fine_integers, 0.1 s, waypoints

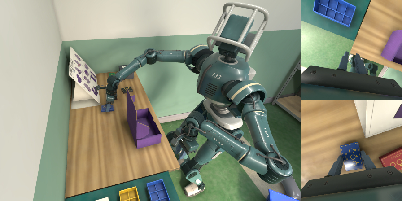R 656 -254 20, 26 -2 -96, -10 -99 -1, 54. L 388 285 138, 14 2 -99, 14 -99 0, 21. Base. Camera 697 683 832, -27 -73 -63, -95 30 6
65612,-25414,2046,31057,-1648,4164,5384,38756,28461,13780,-31193,-2144,-2272,2052,0,0,0

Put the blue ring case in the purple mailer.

65611,-25416,2046,31077,-1509,4138,5002,38761,28480,13681,-31248,-2111,-2268,2051,4,35,1
